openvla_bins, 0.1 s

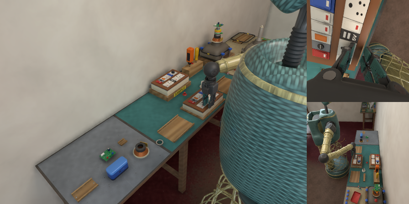R 336 5 1375, 8 80 60, 73 36 -58, 27. Camera 933, -6 -79 -61

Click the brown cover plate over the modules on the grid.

127 122 128 125 130 125 63
